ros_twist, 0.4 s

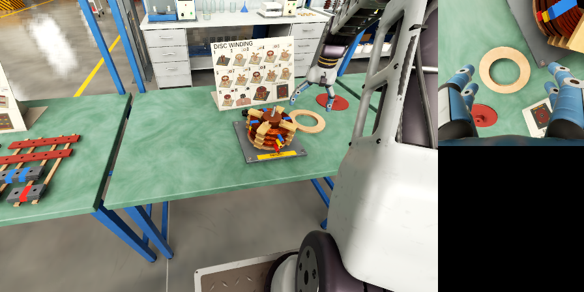R 852 -295 972, -1 0 -100, 49 87 0, 120, tips 18 -68 147, 18 68 147, -18 69 147, -18 -69 147. Base. Camera 294 176 1374, 68 -12 -72, -17 -99 0

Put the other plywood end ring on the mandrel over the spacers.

twist: {linear: {x: 0.069, y: -0.091, z: -0.137}, angular: {x: 0.01, y: -0.01, z: -1.04}}
gripper: {position: 0.126}
thumb: {thumb_x: 0.000, thumb_y: -0.009, thumb_z: 0.000}
index: {index_x: 0.000, index_y: 0.004, index_z: 0.000}
middle: {middle_x: 0.000, middle_y: 0.003, middle_z: -0.002}
ring: {ring_x: 0.000, ring_y: -0.005, ring_z: 0.000}
cmd_vel: {linear: {x: 0.000, y: 0.000}, angular: {z: 0.000}}
